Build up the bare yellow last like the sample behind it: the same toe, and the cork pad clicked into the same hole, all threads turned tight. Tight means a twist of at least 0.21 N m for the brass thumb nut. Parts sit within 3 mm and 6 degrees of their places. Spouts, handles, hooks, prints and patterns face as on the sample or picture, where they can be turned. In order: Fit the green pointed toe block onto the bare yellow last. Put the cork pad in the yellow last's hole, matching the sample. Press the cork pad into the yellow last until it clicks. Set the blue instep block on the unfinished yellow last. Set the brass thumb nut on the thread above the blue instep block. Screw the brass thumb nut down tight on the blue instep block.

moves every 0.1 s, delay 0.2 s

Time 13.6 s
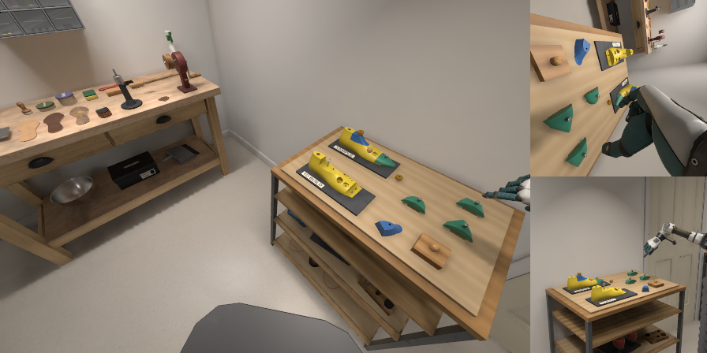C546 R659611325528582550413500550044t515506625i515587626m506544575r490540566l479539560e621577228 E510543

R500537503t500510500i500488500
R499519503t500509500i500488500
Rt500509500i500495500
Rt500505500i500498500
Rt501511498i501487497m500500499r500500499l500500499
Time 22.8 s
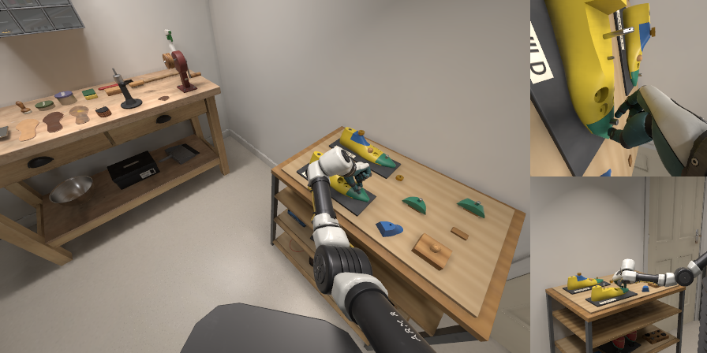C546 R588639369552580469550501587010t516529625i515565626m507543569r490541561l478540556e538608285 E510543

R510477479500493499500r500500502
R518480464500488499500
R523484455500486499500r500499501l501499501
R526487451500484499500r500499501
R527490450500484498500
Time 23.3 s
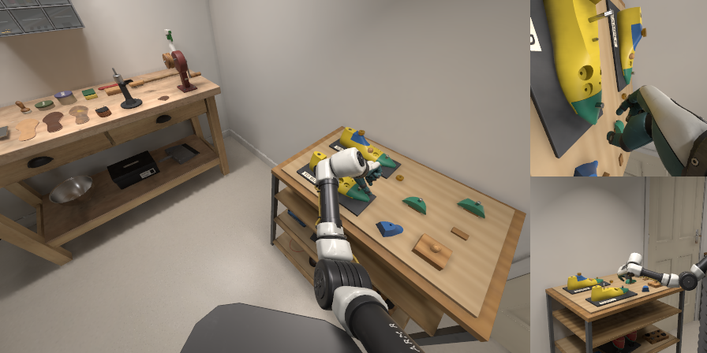C546 R594630358556579476538501593021t515522625i515572626m507544574r490541565l478540559e538617275 E510543

R527492451500484498500
R527494450500484498500
R528495449500484499500
R528496450501484499500
R526497454500485499500
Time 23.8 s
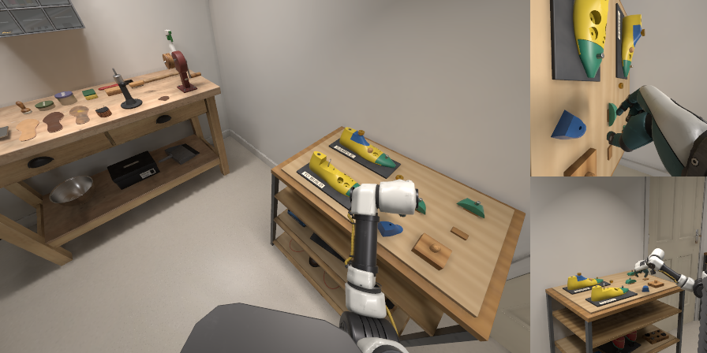C546 R606628336562578492513500599021t515522625i515572626m507544574r490540566l479539559e549628257 E510543

R521498462500487499500
R518499468500490499500
R515501473500492499500
R514502477500493500500
R511504482500493500500
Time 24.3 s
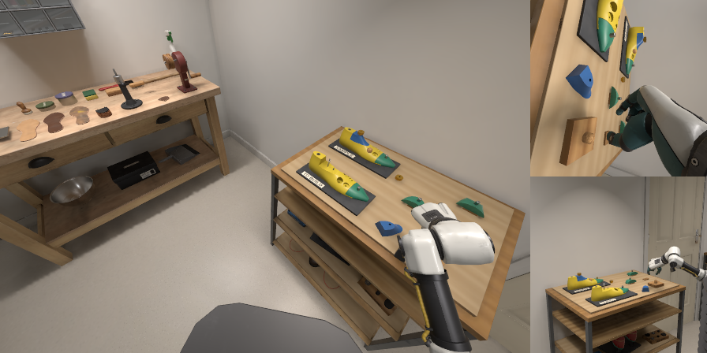C546 R618628316564576507490499599021t515522625i515572626m507544574r490540566l479539559e587622218 E510543

R509507489
R506510496500498500500
R503507500
hold
hold
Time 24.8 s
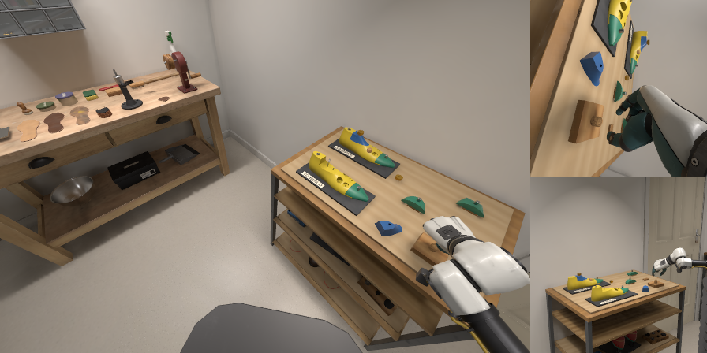C546 R623632311563577511483499599021t515522625i515572626m507544574r490540566l479539559e603605204 E510543

hold
hold
hold
R499499502
hold
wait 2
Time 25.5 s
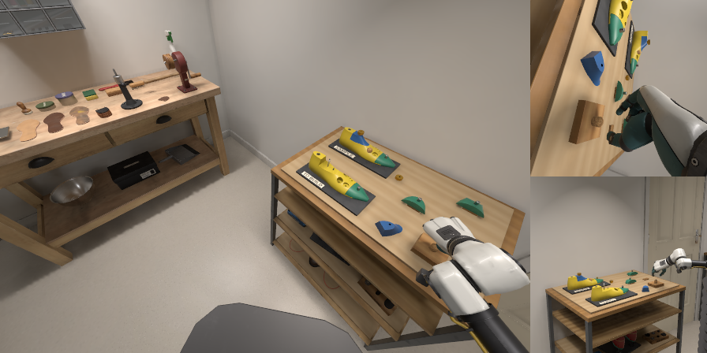C546 R623632312563577511483499599021t515522625i515572626m507544574r490540566l479539559e603605204 E510543

R501506501
R503514501
R505520502
R506520502
R505517502499499500500
R503512501
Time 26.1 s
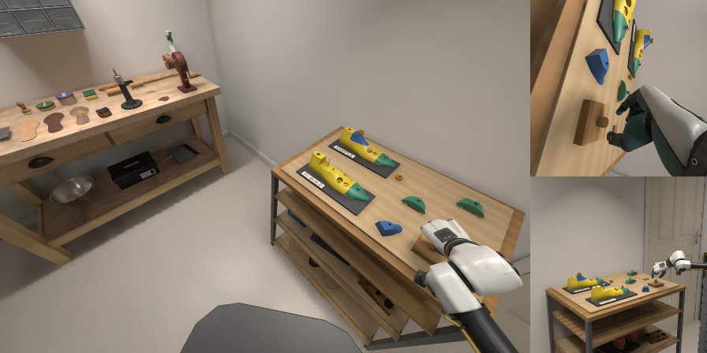C546 R624637312563577511483499599021t515522625i515572626m507544574r490540566l479539559e599609205 E510543

R501505501500500500500
R500501501
hold
hold
hold
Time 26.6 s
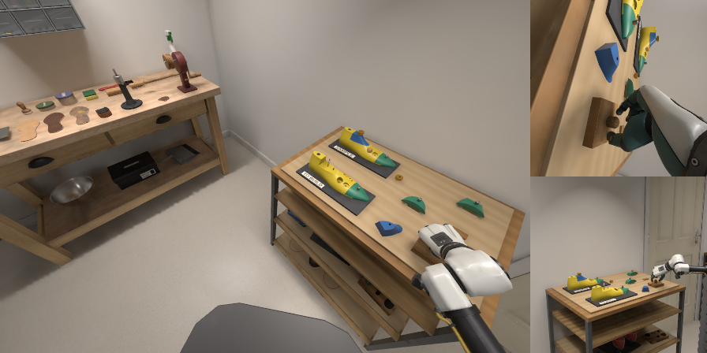C546 R626642312563577511483500599021t515522625i515572626m507544574r490540566l479539559e596612205 E510543

Rt500507500i500494500
hold
Rt500507500i500494500
Rt500506500i500494500m499500501
Rt500505500i501494500
Rt500502499i500497499
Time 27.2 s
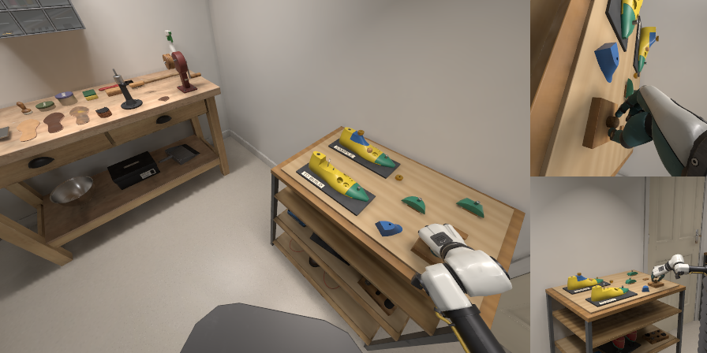C546 R626642312563577511483500599010t515529625i515566626m507544574r490540566l479539559e596612205 E510543

Rt501506498i501494498m500500499
Rt501510497i501490497m500500497r500500497l500500498
Rt501513496i502488496l501500497
Rm500500497r500500497
Rm500500497r500500497l501501497
